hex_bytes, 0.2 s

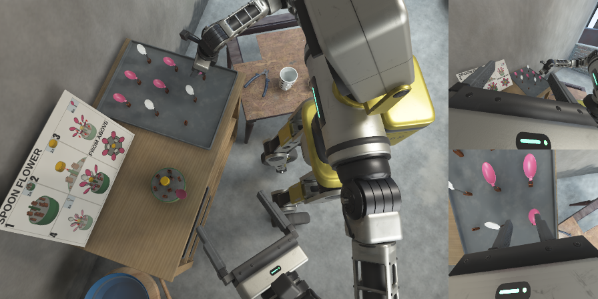R -100 1000 615, -36 93 8, 22 0 97, 46. L 17 535 52, -53 16 83, 84 19 50, 110. Base. Camera 1113, 0 96 30, 100 0 0

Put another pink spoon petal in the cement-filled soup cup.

8018F58797BF8038D3943800800800800800800000800800800
